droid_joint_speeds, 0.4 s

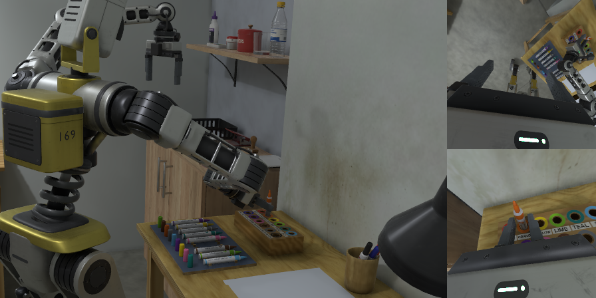R joints 55 30 -86 83 0 -81 103, 591 -230 834, 73 -46 -50, -53 -84 0, 26. L joints 130 22 -112 70 -54 98 -136, 487 129 1200, 0 0 -100, 0 -100 0, 110. Torso joints 428. Base. Camera -841 -1046 1400, 80 55 -23, 58 -81 6

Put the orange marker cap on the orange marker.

[-0.09, 0.05, 0.16, 0.55, 0.33, -0.41, -0.11, 0.76, 0.00, 0.00, 0.00, 0.00, 0.00, 0.00, 0.00, 0.00, 0.000, 0.000, 0.000, 0.000]
